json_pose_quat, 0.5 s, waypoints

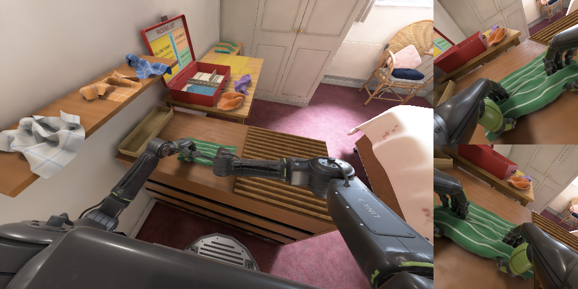R 480 92 713, 10 18 -98, 99 -10 8, 37, tips 15 23 124, 21 73 125, 4 77 125, -12 77 122, -28 73 109. L 496 234 714, 7 -20 -98, -99 11 -9, 46, tips 15 -17 124, 21 -75 125, 4 -81 125, -12 -81 122, -27 -77 109. Base. Head 12 50. Camera 96 17 1315, 63 13 -77, 21 -98 0
{"right": {"position": [0.480, 0.092, 0.713], "rotation": [0.035, -0.735, -0.670, -0.099], "gripper": 0.037, "thumb": [0.015, 0.023, 0.124], "index": [0.021, 0.073, 0.125], "middle": [0.004, 0.077, 0.125], "ring": [-0.012, 0.077, 0.122], "little": [-0.028, 0.073, 0.109]}, "left": {"position": [0.496, 0.234, 0.714], "rotation": [0.040, 0.661, -0.743, 0.098], "gripper": 0.046, "thumb": [0.015, -0.017, 0.124], "index": [0.021, -0.075, 0.125], "middle": [0.004, -0.081, 0.125], "ring": [-0.012, -0.081, 0.122], "little": [-0.027, -0.077, 0.109]}, "base": [0.000, 0.000, 0.000], "head": [0.208, 0.872]}

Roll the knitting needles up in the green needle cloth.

{"right": {"position": [0.480, 0.092, 0.710], "rotation": [0.037, -0.736, -0.669, -0.096], "gripper": 0.019, "thumb": [0.015, 0.028, 0.123], "index": [0.021, 0.071, 0.125], "middle": [0.004, 0.070, 0.125], "ring": [-0.012, 0.076, 0.122], "little": [-0.028, 0.070, 0.109]}, "left": {"position": [0.495, 0.234, 0.709], "rotation": [0.045, 0.663, -0.742, 0.094], "gripper": 0.029, "thumb": [0.016, -0.025, 0.124], "index": [0.021, -0.073, 0.125], "middle": [0.004, -0.075, 0.124], "ring": [-0.012, -0.080, 0.122], "little": [-0.027, -0.074, 0.109]}, "head": [0.206, 0.872]}
